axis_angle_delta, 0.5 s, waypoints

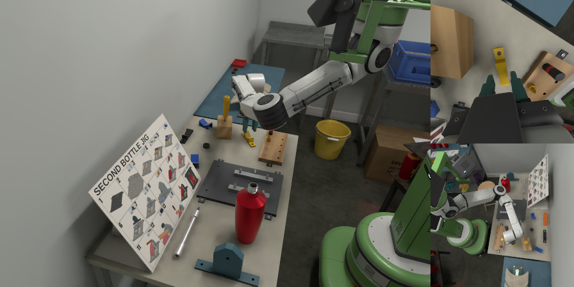R 696 -102 64, 0 1 -100, -81 -58 0, 36. Base. Camera 530 1092 797, 22 -79 -57, -96 -29 4

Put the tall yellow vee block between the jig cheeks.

position: -0.1 0.1 -4.9; rotation: -0.91 -0.35 0.22 0.4
base: 0.0 0.0 0.0
